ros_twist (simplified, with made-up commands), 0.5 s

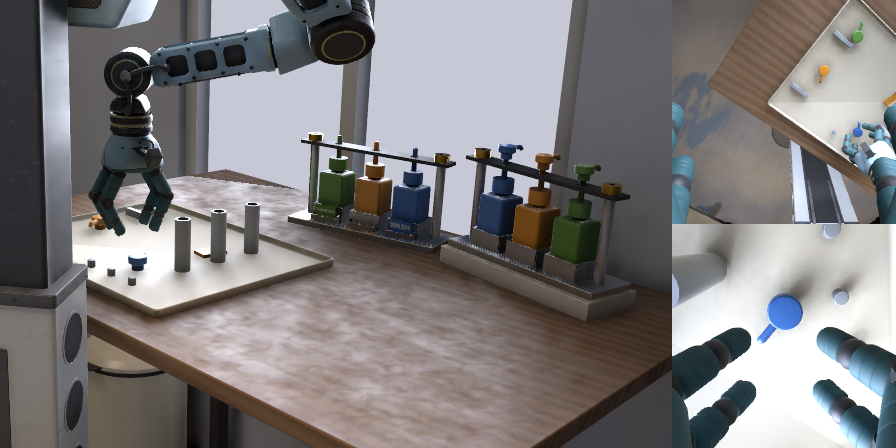R 253 -66 74, 0 -1 -100, -64 77 -1, 37, tips 19 -27 131, 19 27 131, -19 26 131, -19 -26 131. L 472 146 452, 0 0 -100, 0 -100 0, 112, tips 19 66 131, 19 -66 131, -19 -66 131, -19 66 131. Base. Camera -1075 -464 478, 96 7 -28, 9 -99 6

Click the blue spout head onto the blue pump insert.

right_twist: {linear: {x: -0.001, y: -0.002, z: -0.018}, angular: {x: 0.00, y: 0.00, z: 0.00}}
right_gripper: {position: 0.037}
right_thumb: {thumb_x: 0.000, thumb_y: 0.000, thumb_z: 0.000}
right_index: {index_x: 0.000, index_y: 0.000, index_z: 0.000}
right_middle: {middle_x: 0.000, middle_y: 0.002, middle_z: 0.000}
right_ring: {ring_x: 0.000, ring_y: 0.000, ring_z: 0.000}
left_twist: {linear: {x: 0.000, y: -0.001, z: 0.000}, angular: {x: 0.00, y: 0.00, z: 0.00}}
left_gripper: {position: 0.112}
left_thumb: {thumb_x: 0.000, thumb_y: 0.000, thumb_z: 0.000}
left_index: {index_x: 0.000, index_y: 0.000, index_z: 0.000}
left_middle: {middle_x: 0.000, middle_y: 0.000, middle_z: 0.000}
left_ring: {ring_x: 0.000, ring_y: 0.000, ring_z: 0.000}
cmd_vel: {linear: {x: 0.000, y: 0.000}, angular: {z: 0.000}}
